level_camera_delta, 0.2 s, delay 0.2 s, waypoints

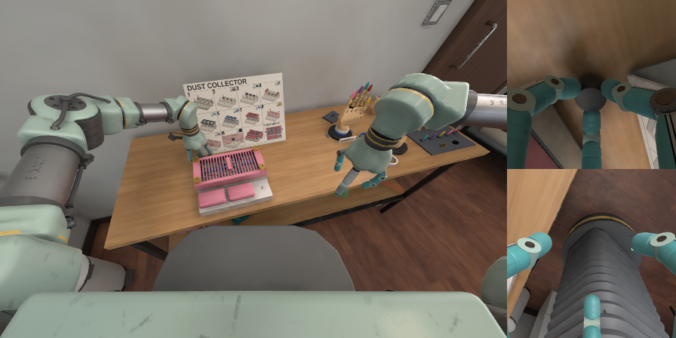R 268 400 269, 0 100 0, 26 0 -97, 80, tips 0 -48 147, 41 24 147, -42 25 147. L -231 561 496, 0 100 0, -43 0 91, 24, tips 0 19 146, 17 -10 146, -18 -10 146. Base. Head 0 52. Camera 590, 0 79 61, 100 0 0

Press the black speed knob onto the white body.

R500500500500500500501t500500500i500500501m500500500 L512417494501500499486t500488495i484509492m516509492 B500500500
